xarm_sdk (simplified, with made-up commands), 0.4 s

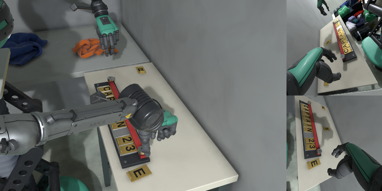R 397 -298 132, 0 0 -100, 66 75 0, 46, tips 15 16 124, 24 77 125, 6 77 125, -10 40 66, -22 39 59. L 400 276 132, 0 0 -100, -19 98 0, 45, tips 15 -17 124, 24 -77 125, 6 -77 125, -10 -40 66, -21 -39 60. Camera 228 -741 608, 26 78 -57, 95 -32 0
right.set_servo_cartesian([397.4, -298.2, 131.8, -179.9, 0.3, 138.3])
right.set_gripper_position(404)
right.move_thumb(14.8, 16.3, 124.1)
right.move_index(24.0, 76.9, 125.4)
right.move_middle(6.2, 77.0, 125.2)
right.move_ring(-9.7, 40.5, 65.9)
right.move_little(-21.6, 39.4, 59.4)
left.set_servo_cartesian([399.9, 276.4, 132.4, 179.9, -0.2, -169.1])
left.set_gripper_position(400)
left.move_thumb(15.1, -16.8, 124.3)
left.move_index(23.9, -76.9, 125.4)
left.move_middle(5.8, -77.1, 125.4)
left.move_ring(-9.7, -39.9, 66.0)
left.move_little(-21.0, -39.0, 59.6)

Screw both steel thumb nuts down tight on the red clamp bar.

right.set_servo_cartesian([400.3, -331.2, 152.3, -180.1, 0.3, 149.5])
right.set_gripper_position(405)
right.move_thumb(15.0, 16.5, 124.1)
right.move_index(23.9, 77.3, 125.8)
right.move_ring(-9.7, 40.5, 66.0)
right.move_little(-21.4, 39.4, 59.5)
left.set_servo_cartesian([401.9, 307.6, 152.5, 179.8, -0.1, -150.2])
left.set_gripper_position(398)
left.move_thumb(14.9, -16.6, 124.3)
left.move_index(24.7, -77.3, 125.3)
left.move_middle(5.8, -77.1, 125.5)
left.move_ring(-9.8, -40.0, 66.3)
left.move_little(-20.7, -38.9, 59.6)
